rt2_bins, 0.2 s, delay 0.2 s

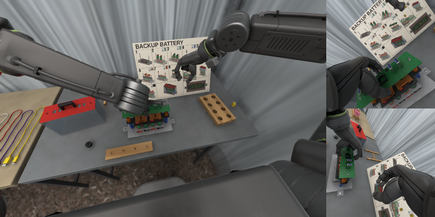R 464 -164 226, 0 1 -100, 71 71 1, 21, tips 13 23 104, 20 56 105, 5 57 105, -8 34 55, -18 33 50. L 413 0 139, 0 -5 -100, -100 0 0, 45, tips 12 -11 104, 20 -69 106, 5 -68 105, -8 -35 48, -18 -35 43. Base. Camera 127 -15 507, 59 -12 -80, -19 -98 0

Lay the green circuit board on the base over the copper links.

0 128 128 128 128 128 128 189 128 128 128 128 128 128 128 128 128 128 128 128 128 128 128 128 127 124 128 128 128 159 128 128 128 128 128 128 128 128 128 128 128 128 128 128 128 128 128 128
